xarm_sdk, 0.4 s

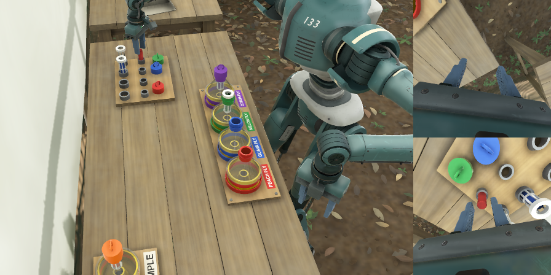R 459 -547 85, 1 -1 -100, 73 68 0, 34. L 302 432 178, 1 0 -100, -49 87 0, 59. Base. Camera 804 901 1053, -28 -64 -71, -92 40 0
right.set_servo_cartesian([459.4, -546.7, 85.4, -180.0, 0.6, 132.8])
right.set_gripper_position(260)
left.set_servo_cartesian([301.6, 432.0, 177.5, -179.8, 0.3, -150.6])
left.set_gripper_position(458)
base.move(0.0, 0.0, 0.0)

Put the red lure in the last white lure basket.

right.set_servo_cartesian([460.1, -546.5, 82.8, -180.1, 0.7, 132.8])
right.set_gripper_position(129)
left.set_servo_cartesian([301.0, 431.9, 177.5, -179.8, 0.3, -150.7])
base.move(-0.1, -0.3, 0.0)
